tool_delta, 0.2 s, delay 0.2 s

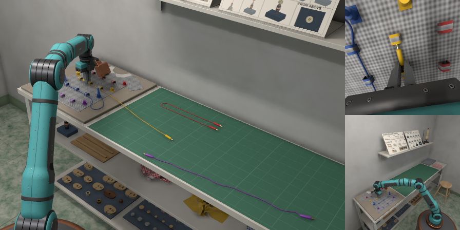R -427 1020 1956, -1 100 0, 63 0 78, 9. Base. Camera 1054, 2 53 85, 100 -4 0

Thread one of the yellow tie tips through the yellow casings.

R535500500500500500491 B500500500
